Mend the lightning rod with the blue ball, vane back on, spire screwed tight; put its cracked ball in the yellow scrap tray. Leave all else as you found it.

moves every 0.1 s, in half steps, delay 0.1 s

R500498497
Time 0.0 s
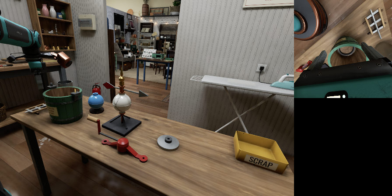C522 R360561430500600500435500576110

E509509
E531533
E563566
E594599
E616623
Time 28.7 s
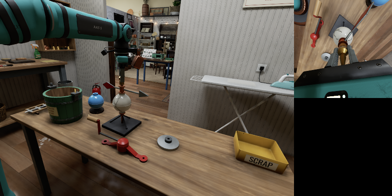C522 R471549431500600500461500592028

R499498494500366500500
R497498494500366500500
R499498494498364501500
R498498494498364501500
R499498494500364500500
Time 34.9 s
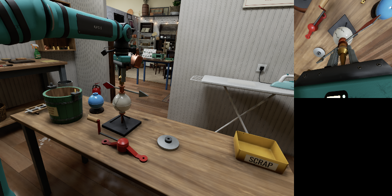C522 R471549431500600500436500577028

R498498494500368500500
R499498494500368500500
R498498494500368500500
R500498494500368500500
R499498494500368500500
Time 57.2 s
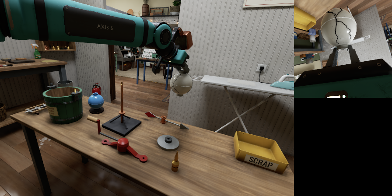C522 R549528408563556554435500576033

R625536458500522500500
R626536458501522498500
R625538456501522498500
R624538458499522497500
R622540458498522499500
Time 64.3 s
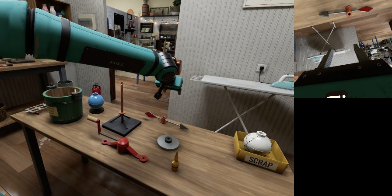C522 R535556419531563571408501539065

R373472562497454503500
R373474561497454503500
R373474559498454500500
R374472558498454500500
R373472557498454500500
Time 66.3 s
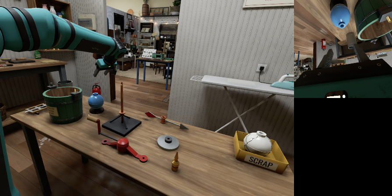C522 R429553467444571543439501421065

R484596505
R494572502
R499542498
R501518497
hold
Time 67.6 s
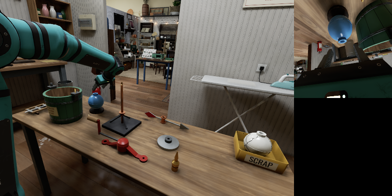C522 R425574469442571539443500417065

hold
R501496497
hold
R496504501
R487512506
R476528514
R466538521
R464540522
R469534519
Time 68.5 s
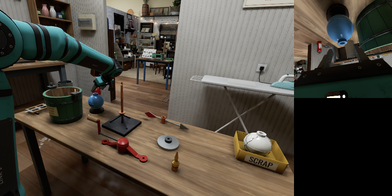C522 R422578471442571539444500417065

R477524513
R482518510
R489510505
hold
hold
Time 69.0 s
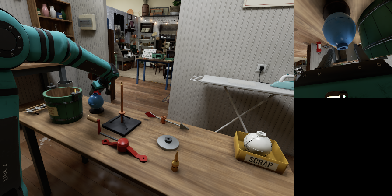C522 R417584475442571539444500417065

R501496497502500499460
R501498497502500499460
R501498497500500500460
R501498497500500500460
R499496498500500500490
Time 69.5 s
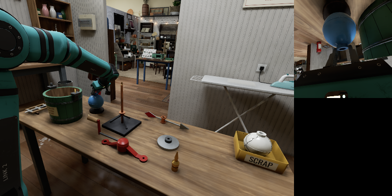C522 R416585475442571540444500417033

R499496498500500500490
R499496498500500500490
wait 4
R501484497
R501468497
R502438496
R506414491500504500500
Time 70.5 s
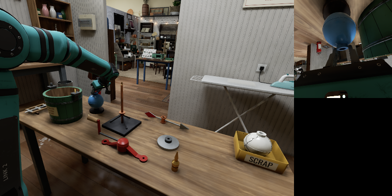C522 R416583475442571539443500417033

R519392482500514500500
R536384471502526499500
R549386462503536500500
R556396455503542500500
R558408454501544501500
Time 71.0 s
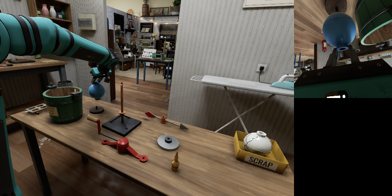C522 R422561471448572547433500426033

R560418453500546500500
R561424452500546500500
R561426451500546500500
R563428450501546498500
R563430450501546498500
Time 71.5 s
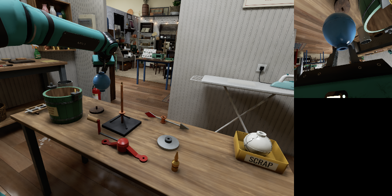C522 R435543461467571562412499453033

R561430451500546500500
R563430451500546500500
R564432450500546500500
R564432448502544498500
R564434446502544498500
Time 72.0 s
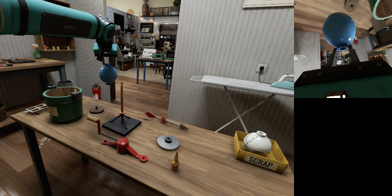C522 R449529451490572569401499486033

R562436446500546500500
R562442446500546500500
R563450448500546500500
R561468447500544498500
R557488451500542498500
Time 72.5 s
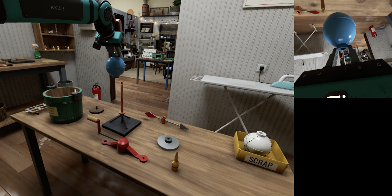C522 R463516439514571569402499521033

R542508463499530498500
R522522479500518500500
R507520491
R501510497
hold
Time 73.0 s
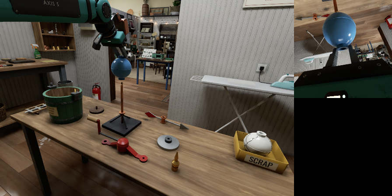C522 R472517432528571564409500541033

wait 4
R497498497
hold
hold
hold
R502506499
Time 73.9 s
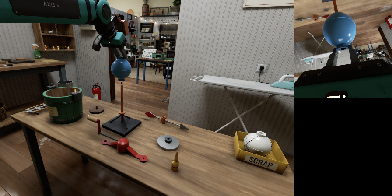C522 R472518432528572564409500541033

R503514501
R503526501
R500530500
R498534496
R498540496
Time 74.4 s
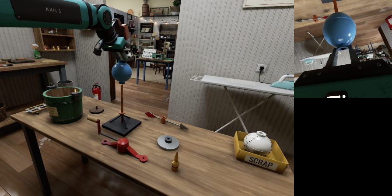C522 R472523433528572564409500541033

R498554496
R497570497
R497582497
R497588497
R498590496
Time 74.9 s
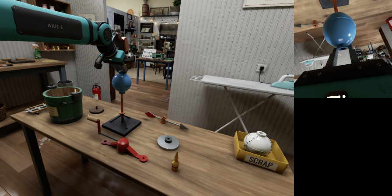C522 R472538433528571564409500541033

R498592496
R498590496
R498586496
R498570496
R498552496
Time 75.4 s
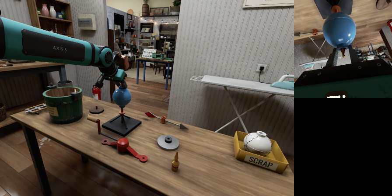C522 R472559433528571564409500541033

R499534498
R499524498
hold
hold
R499502498
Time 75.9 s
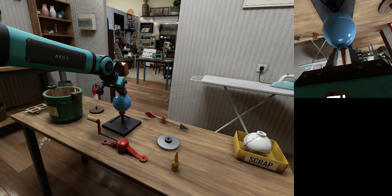C522 R472566433528571564409500541033

hold
hold
R499502498500500500515
hold
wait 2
R496492495500500500517
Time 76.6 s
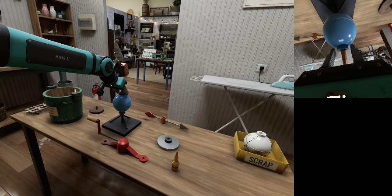C522 R472566433528571564409500541048

R492484486
R486464469
R479442448
R480420430
R491408421500502500500
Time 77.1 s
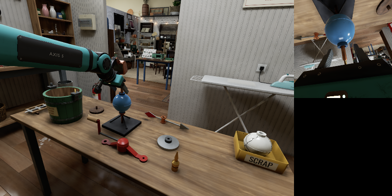C522 R470561428528571564409500541065

R523414433502502499500
R568436461502504499500
R603472495502504499500
R621500524502504499500
R624520540501504497500
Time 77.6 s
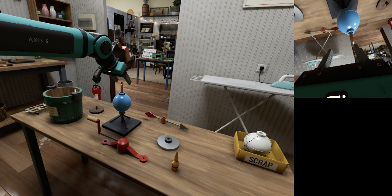C522 R478546417529570565409499542065

R623526546501504497500
R620532547501504497500
R617536546504504498500
R612550543504504498500
R604564540504504498500
